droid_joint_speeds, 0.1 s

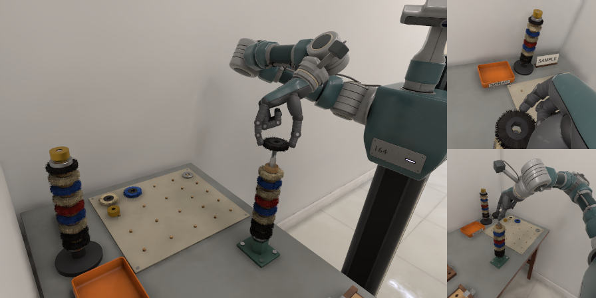R joints 114 52 -84 130 -106 98 -56, 473 -107 304, 27 33 -91, 77 -64 -1, 34, tips 15 13 124, 15 80 126, 6 44 64, -10 43 56, -22 42 51. Torso joints 590. Base. Camera 922 235 535, -60 -68 -43, -77 64 8

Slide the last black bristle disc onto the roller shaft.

[-0.05, 0.02, -0.03, 0.02, -0.07, -0.04, 0.01, 0.80, 0.000, 0.000, 0.000, 0.000, 0.000, 0.000, 0.000, 0.000, 0.000, 0.000, 0.000, 0.000, 0.000, 0.000, 0.000, 0.000, 0.000, 0.000, 0.00]
